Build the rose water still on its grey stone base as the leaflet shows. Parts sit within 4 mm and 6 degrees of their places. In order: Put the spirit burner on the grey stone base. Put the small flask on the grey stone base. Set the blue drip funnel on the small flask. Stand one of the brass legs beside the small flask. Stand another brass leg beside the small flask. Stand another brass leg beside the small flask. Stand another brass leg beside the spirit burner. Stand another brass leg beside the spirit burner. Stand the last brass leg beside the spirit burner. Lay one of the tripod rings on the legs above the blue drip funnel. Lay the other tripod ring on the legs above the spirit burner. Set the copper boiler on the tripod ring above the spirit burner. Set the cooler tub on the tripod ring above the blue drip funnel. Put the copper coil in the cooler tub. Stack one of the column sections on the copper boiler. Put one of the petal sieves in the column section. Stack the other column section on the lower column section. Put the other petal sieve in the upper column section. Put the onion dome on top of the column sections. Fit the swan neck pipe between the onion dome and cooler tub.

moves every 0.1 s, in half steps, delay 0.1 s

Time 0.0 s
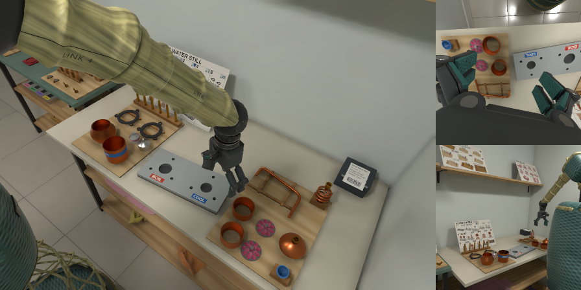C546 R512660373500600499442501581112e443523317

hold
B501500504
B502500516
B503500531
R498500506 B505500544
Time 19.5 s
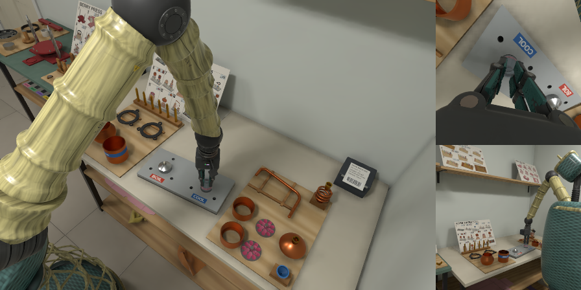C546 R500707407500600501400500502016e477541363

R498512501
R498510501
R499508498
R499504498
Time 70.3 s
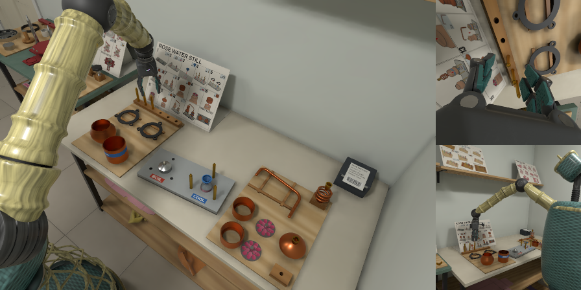C546 R430691522500600500406500465061e428566422

R500516500500500500478
R500536500500500500473
R500554500
R499562498
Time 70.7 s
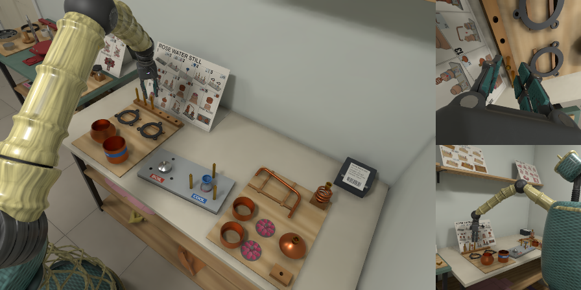C546 R430698522500600500406500465034e428570425

R499558498
R500548500
R502532499
R499522498
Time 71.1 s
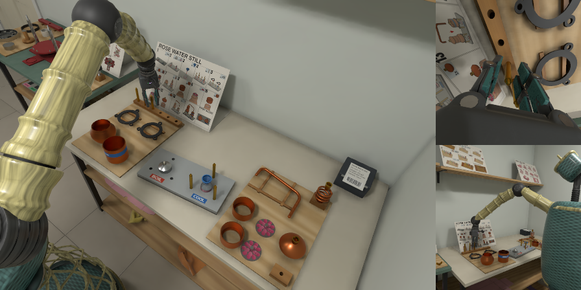C546 R430709522500600500406500465034e428576428

R499510498
hold
hold
R500498500500500500466
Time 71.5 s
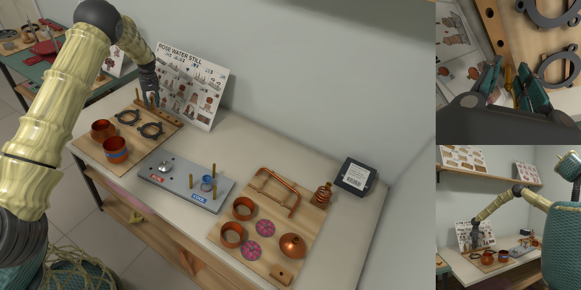C546 R430710521500600500406500465034e428577428

hold
hold
hold
hold
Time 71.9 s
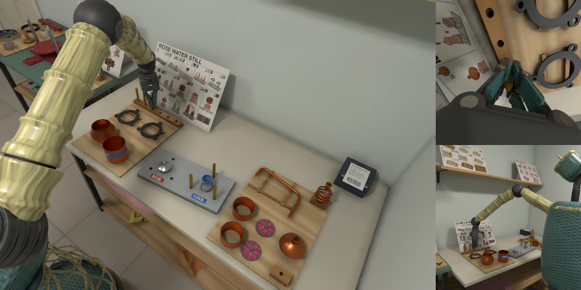C546 R430710521500600500406500465004e428577428

hold
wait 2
R500482500
R501460497
R503436488
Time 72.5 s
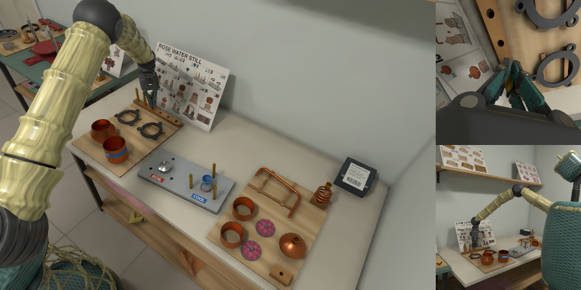C546 R430704521500600500406500465004e428574427

R509424470500502500500
R521436443500504500500
R528458418498506501500
R532478403498506501500
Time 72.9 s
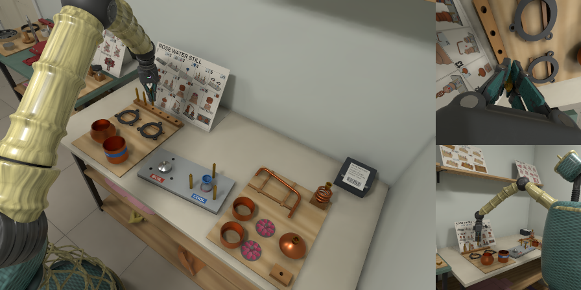C546 R435693507501600501405501468004e430559417

R535488400498506501500
R533492400498504501500
R533492401498504501500
R535492400498506501500
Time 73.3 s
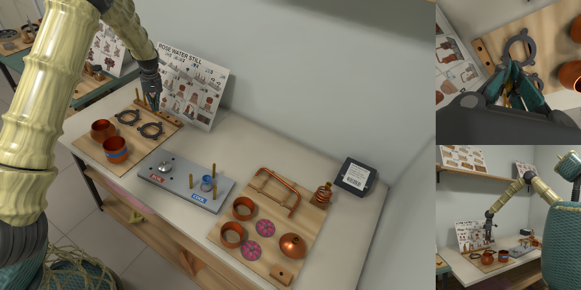C546 R443691485500600501404500472004e435547405

R533492401498506501500
R533492401497506499500
R535492400499506498500
R533492401500504500500
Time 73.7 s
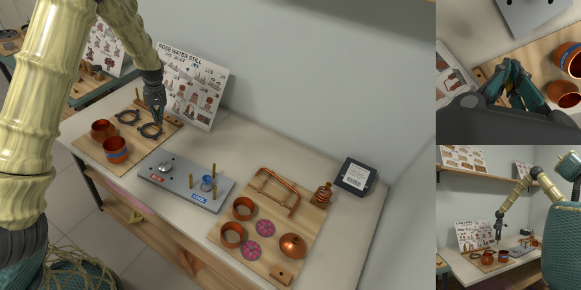C546 R450689462500600501403501476004e440537393

R533492400498504501500
R533492401498506501500
R534492402497506499500
R533494400497504499500
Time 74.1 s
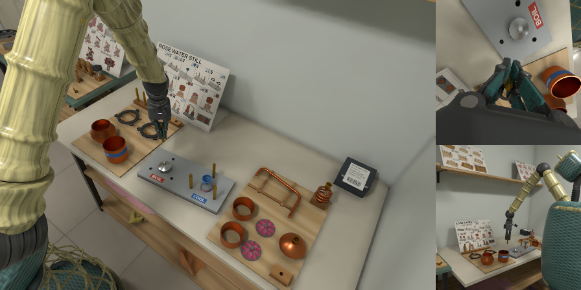C546 R457688443500600501402500479004e444530379

R532500403498504501500
R530520415500506500500
R524542435499506498500
R514552461
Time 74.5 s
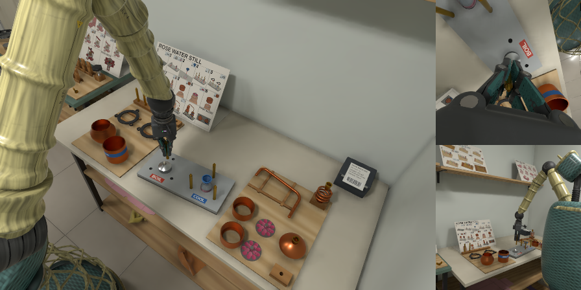C546 R463693424499600501401500483004e450528373

R505550482497502499500
R501538493
R499522498
R500508500
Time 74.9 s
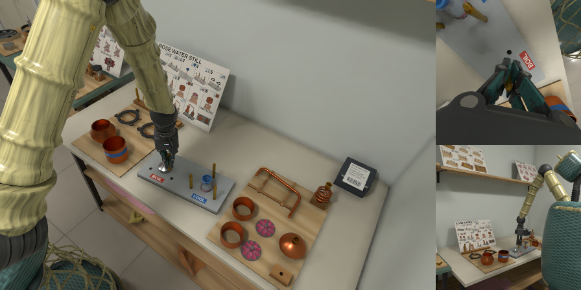C546 R464702422500600500401500484004e451533379

R500502500
hold
hold
hold
R500500496
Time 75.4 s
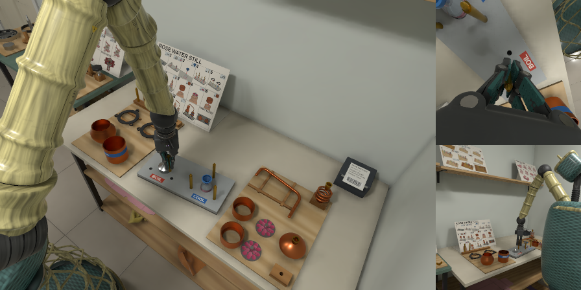C546 R464702422500600500401500484004e452533379

R504504489
R504508485
R504510485
R505510487
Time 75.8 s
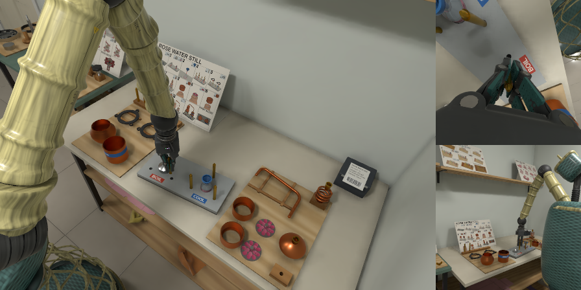C546 R465703419500600500401500484004e453534379

R505508487
R504508489
R501508493
R500508496
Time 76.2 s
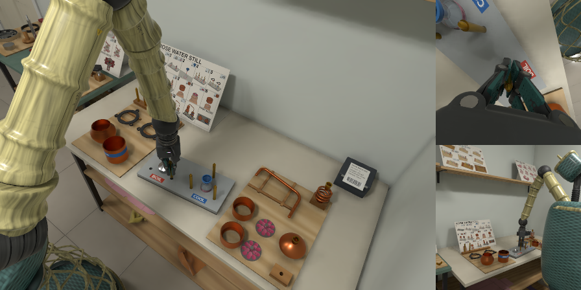C546 R466705417500600500401500484004e454535380

R499510498
R500512500
R500512500
R500512500
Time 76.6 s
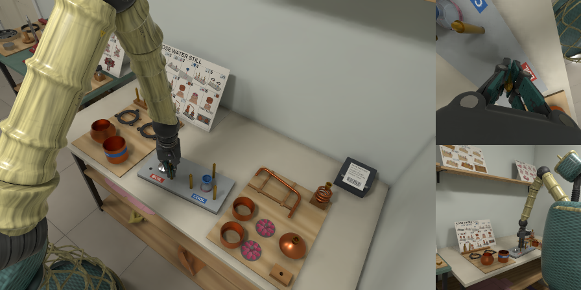C546 R466708416500600500401500484004e455537382

R500512500
R500508500
R500504500
R500502500
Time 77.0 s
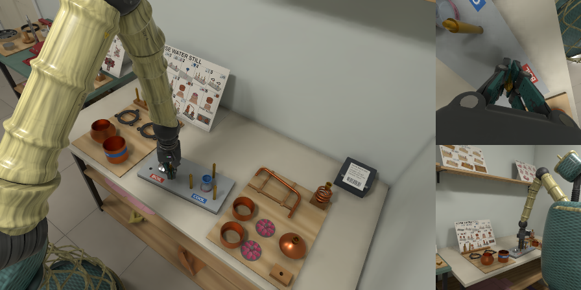C546 R466710416500600500401500484004e456538384

hold
hold
R500500500500500500515
hold
hold
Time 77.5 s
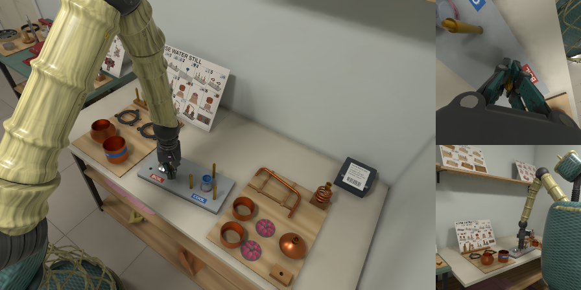C546 R466710416500600500401500484020e456538384

hold
hold
hold
hold
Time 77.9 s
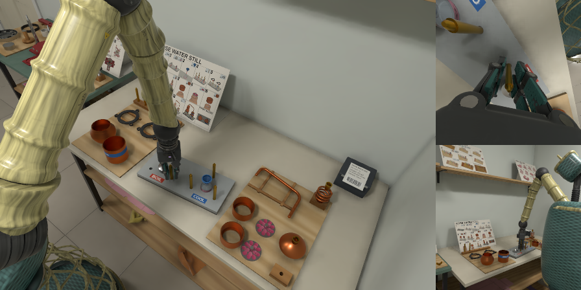C546 R466710416500600500401500484021e456538384

R500482500
R500460500
R497434499
R496416502
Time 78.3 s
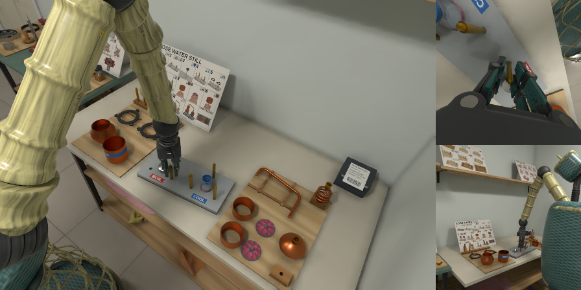C546 R466700416500600500401500484021e453532377

R494408516
R487414534500498500506
R474440561500496500500
R464470583500494500509
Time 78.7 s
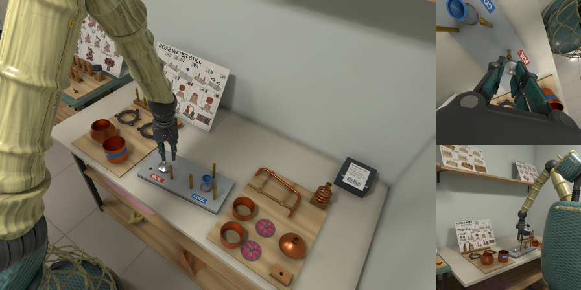C546 R463684424500600501401500483027e447523366

R459492596498494501500
R460500598500494500504
R459504596501494502500
R459502596501494502503
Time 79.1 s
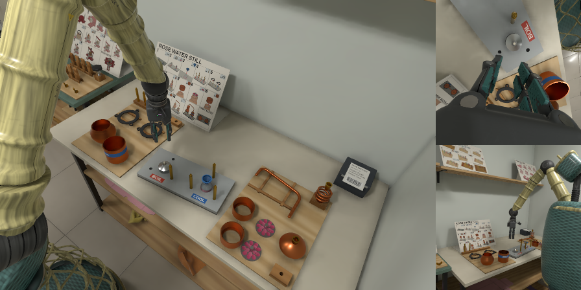C546 R454683445500600500402500478034e442528378

R459502596502494499500
R459504596502494499504
R459502596503494501500
R461502596503494501504
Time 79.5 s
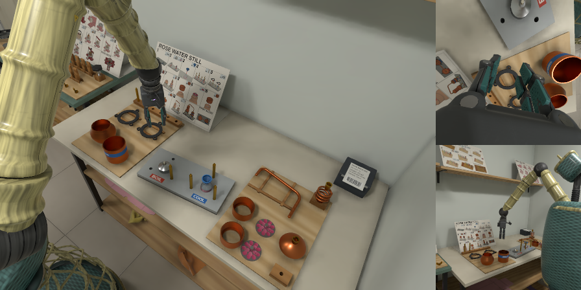C546 R444684469500600500404500473044e437534390

R461502596500494500500
R459502596500494500504
R457502597503494501500
R461502596503494501504
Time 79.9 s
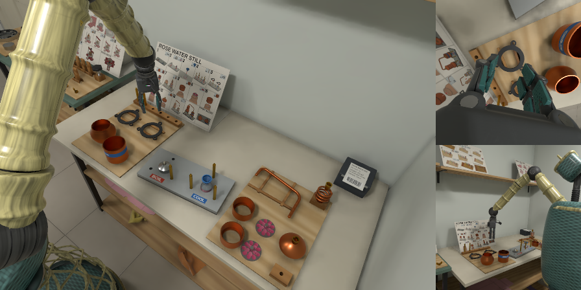C546 R435684491500600500405500469052e432543403

R460502594502494499500
R460502594502494499504
R458502595503494501500
R462502593503494501503
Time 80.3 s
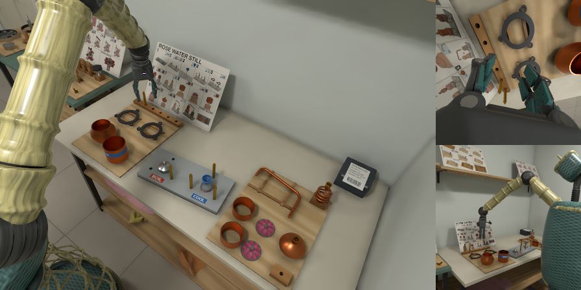C546 R427684509500600500406500465058e427554414

R467504589502494499500
R467506580502494499500
R475518557
R486528537502498499500
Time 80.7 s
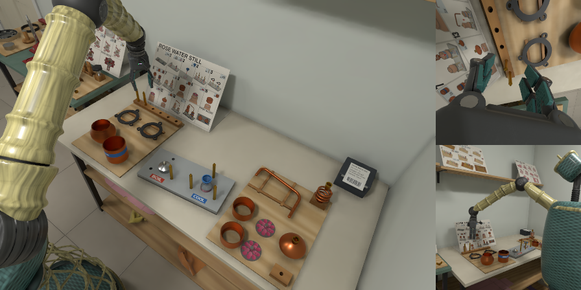C546 R420686526500600500408500461061e422567424

R495526518
R498520505
hold
hold
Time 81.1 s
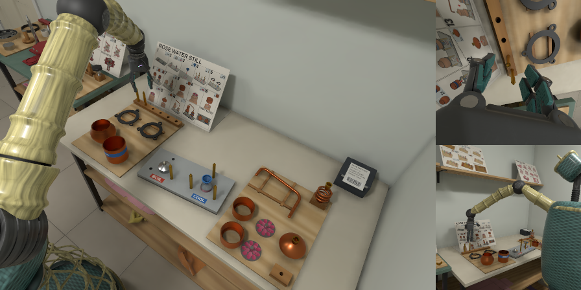C546 R420691529500600500408500461061e421571427

hold
R500500500
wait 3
R499516498500500500478
R499536498500500500473
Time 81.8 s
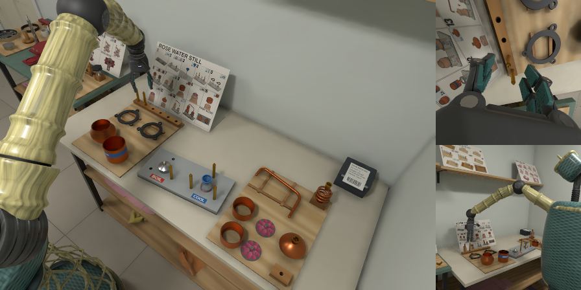C546 R420691529500600501408501461061e421571427

R500554500
R500564500
R499558498
R500546500
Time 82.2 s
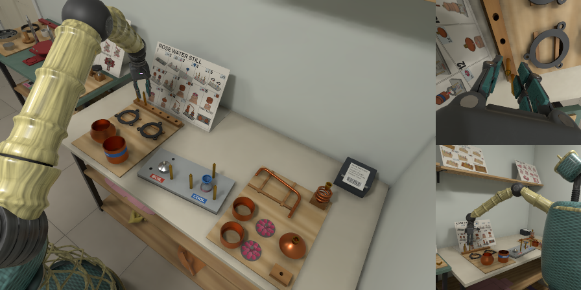C546 R420704528500600500408500461034e422578430

R500532500
R499522498
R500510500
hold
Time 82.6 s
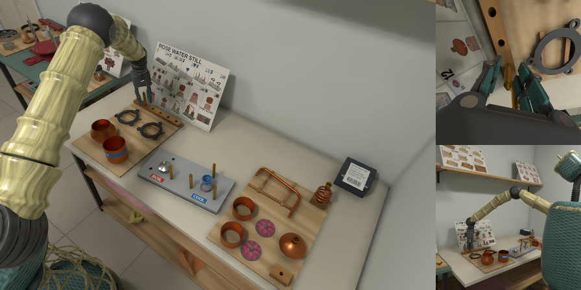C546 R420710528500600500408500461034e422582432

R500498500
R499498498500500500466
hold
hold
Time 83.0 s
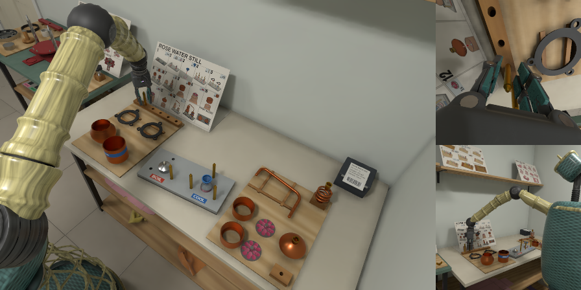C546 R420710528500600500408500461010e422582432

hold
hold
hold
R500482500
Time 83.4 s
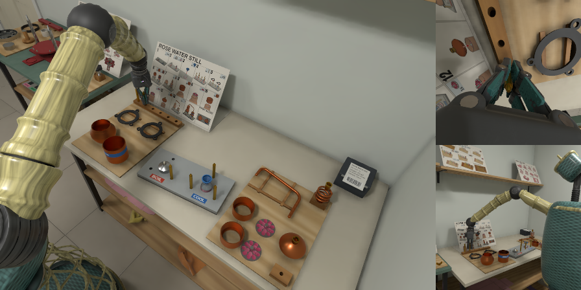C546 R420710528500600500408501461004e422582432

R501460497
R503436486e511454475
R506426469500504500500e513438466
R516442441498506501500e511426456
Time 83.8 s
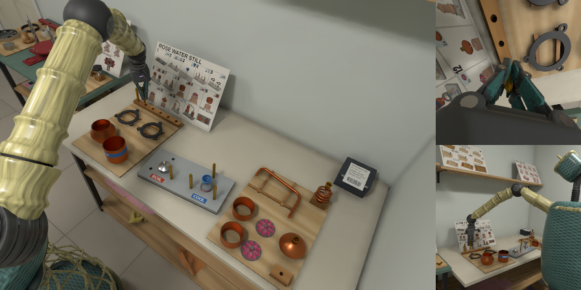C546 R421698525501600501408501462004e423572427

R520466415498508501500e513424451
R523486403498508501500e517430449
R523498398498508501500
R525502397498510501500
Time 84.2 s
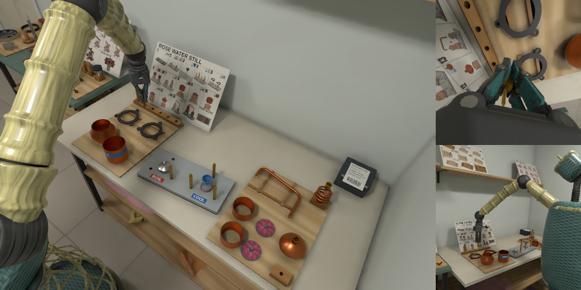C546 R425694505500600501405500467004e426556416

R525502397498510501500
R525500397498510501500
R522502396497510499500
R523502398497508499500
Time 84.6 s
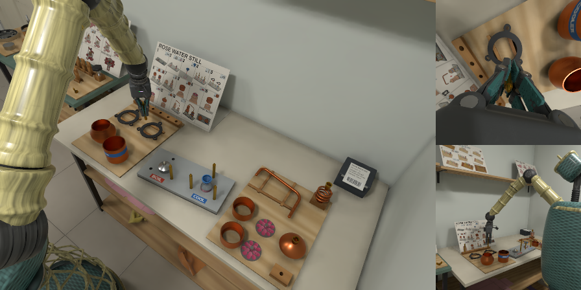C546 R431695482500600501403500475004e429545405

R524500400498508501500
R524500400498510501500
R525502397498510501500
R523502398497508499500
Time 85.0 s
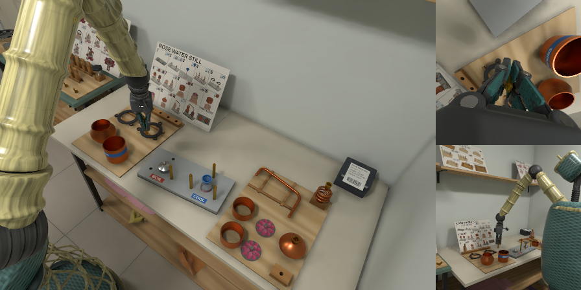C546 R436695460499600501402500482004e432537395

R524500400497508499500
R523500407498508501500
R520504417500508500500
R514516437499506498500
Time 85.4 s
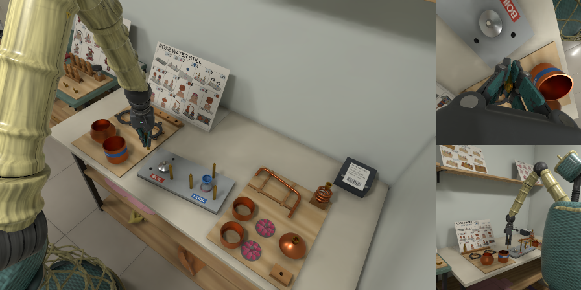C546 R442696437499600501401500488004e435531387

R508526459497504499500
R503528481
R502522495
hold
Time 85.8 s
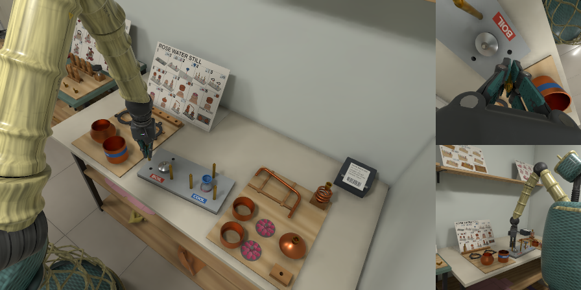C546 R442702433500600500401500490004e436533389

hold
hold
R500500500
hold
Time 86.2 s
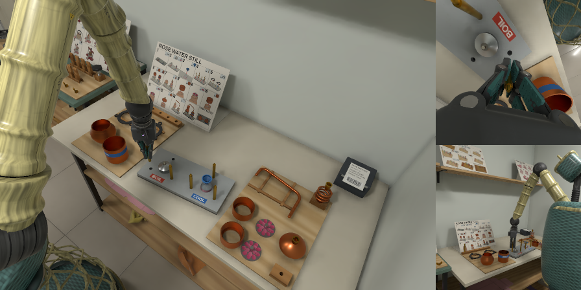C546 R442702433500600500401500490004e435533389

hold
hold
R500502496
R502506490
R504508485
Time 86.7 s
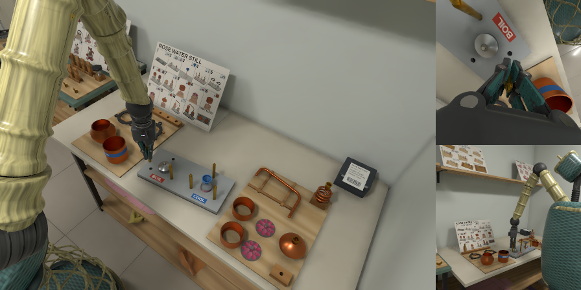C546 R443702432500600500401500490004e436533390

R504510483
R503510486
R503510488
R502508490
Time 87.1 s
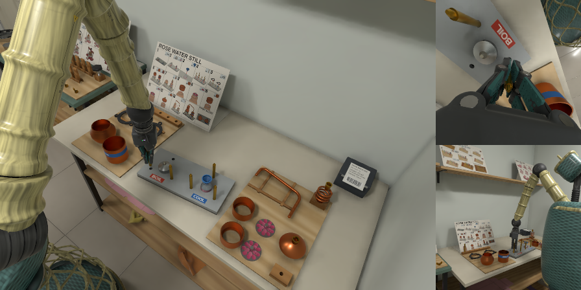C546 R443705429500600500401500490004e437534390

R501508493
R500508496
R499510498
R500512500
